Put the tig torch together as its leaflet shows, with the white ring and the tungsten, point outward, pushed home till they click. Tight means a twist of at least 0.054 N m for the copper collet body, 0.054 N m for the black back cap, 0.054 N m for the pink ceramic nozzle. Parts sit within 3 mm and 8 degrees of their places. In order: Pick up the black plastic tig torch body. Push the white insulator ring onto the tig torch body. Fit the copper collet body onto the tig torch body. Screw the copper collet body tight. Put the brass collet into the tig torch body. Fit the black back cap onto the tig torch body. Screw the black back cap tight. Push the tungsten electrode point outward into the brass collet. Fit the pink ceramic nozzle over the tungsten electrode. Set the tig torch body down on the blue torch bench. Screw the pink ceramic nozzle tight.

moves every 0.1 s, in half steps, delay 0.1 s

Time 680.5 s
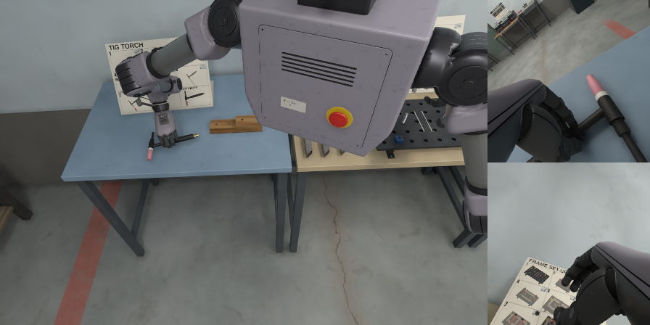C551 R644681464476557578517423561031t515524624i522569626m505570625r489540566l473538559e623660337 L404732468498600507481493598015t515469624i522439626m505440625r488441622l470445609e417628432

L500498500
hold
hold
hold
hold
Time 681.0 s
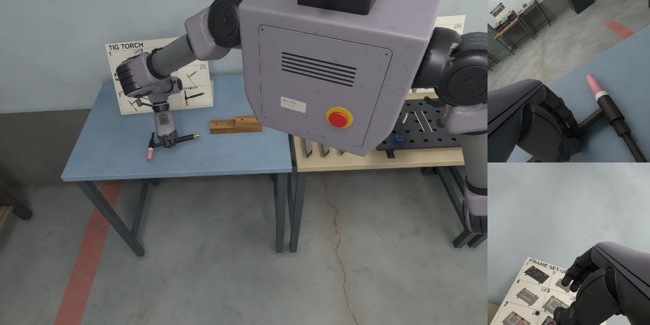C551 R644681464476557578517423561031t515524624i522569626m505570625r489540566l473538559e623660337 L404732468498600506481493598015t515469624i522439626m505440625r488441622l470445609e417628432

hold
L498500499t504469487i499518493m500510495r500503499
Lt501488497i500507498m500504499r500501500
Lt500501500i500499500m500499500r500499500
Ll500499500
Li500499500m500499500r500499500l500498500
Lt500500499m500499500r500499500
Lt500502500i500498500m500497500r500497500l499497500
Lt500505500i501494500m500494500r499493500l499494500
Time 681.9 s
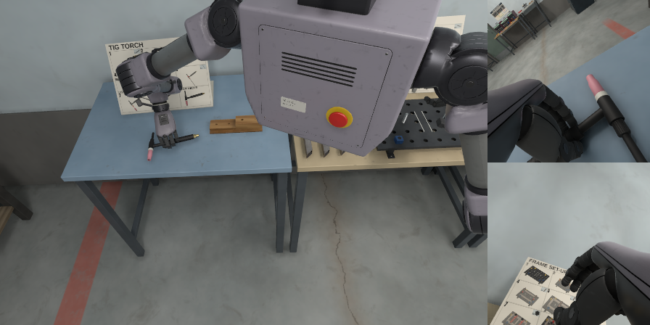C551 R644681464476557578517423561031t515524624i522569626m505570625r489540566l473538559e623660337 L404732468498600506481493598020t515472624i522437626m505438626r488439622l470443609e417628432

Lt500507500i501490499m500492499r499490500l498491500
Lt500508500i501489499m500490499r499489500l497486500
Lt500506500i501491500m500492500r499491500
Li500496500l498490500
Lr500498500l499495500
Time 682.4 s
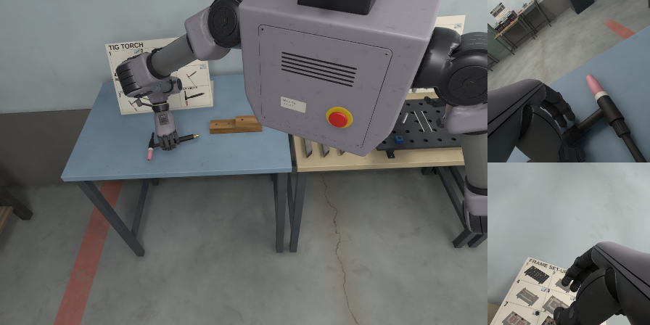C551 R644681464476557578517423561031t515524624i522569626m505570625r489540566l473538559e623660337 L404732468498600506481493598041t515481624i523425625m505426625r487425622l467428609e417628432

hold
hold
Lm500499500
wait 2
Lm500499500
L500494500499500502500
L502484501498500503500
L502468501494500506500
L501454503489500509500
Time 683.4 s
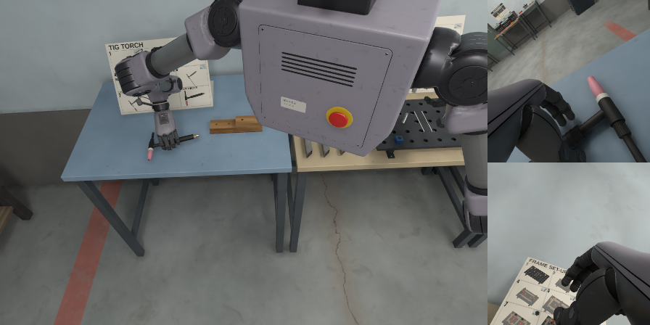C551 R644681464476557578517423561031t515524624i522569626m505570625r489540566l473538559e623660337 L404731468496600506481494598043t515482624i523424625m505424625r487424622l466424609e416627432

L501436503486500514500
L503422502482500517500
L502428504482500517500
L502444504484500513500
L503456499486500510500
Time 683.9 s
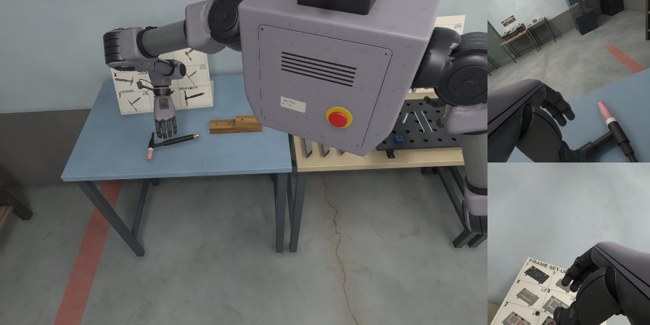C551 R643681464475557579517423561031t515524624i522569626m505570625r489540566l473538559e623660337 L404714468483598493481504598043t515482624i523424625m505424625r487424622l466424609e411611441

L500468500490500508500
L502480501
L500494500499498502500
hold
L500500500
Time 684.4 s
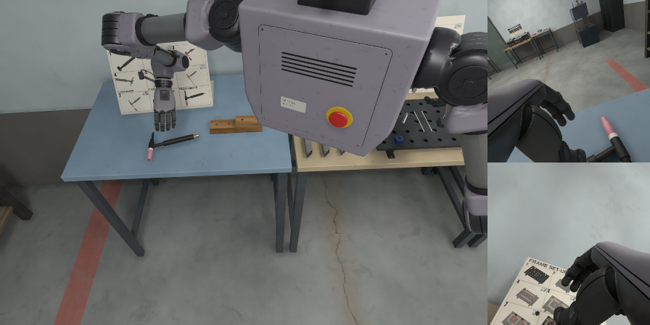C551 R644681464476557579517423561031t515524624i522569626m505570625r489540566l473538559e623660337 L404706468477596486480510598043t515482624i523424625m505424625r487424622l466424609e411604446

hold
hold
hold
hold
hold
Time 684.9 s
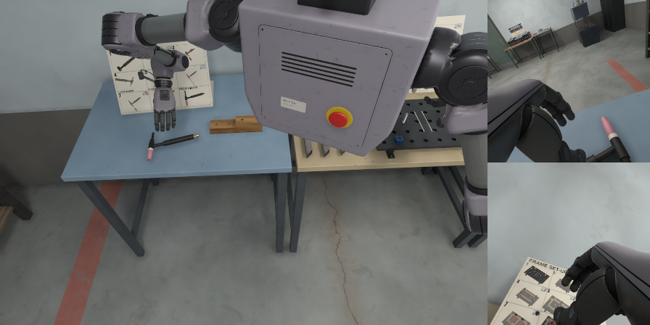C551 R644681464476557578517423561031t515524624i522569626m505570625r489540566l473538559e623660337 L404706468477596486480510597043t515482624i523424625m505424625r487424622l466424609e411604446

hold
hold
hold
hold
hold
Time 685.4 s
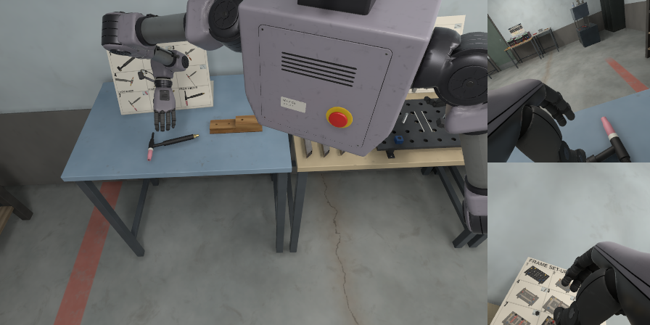C551 R644681464476557578517423561031t515524624i522569626m505570625r489540566l473538559e623660337 L404706468477596486480510597043t515482624i523424625m505424625r487424622l466424609e411604446

done
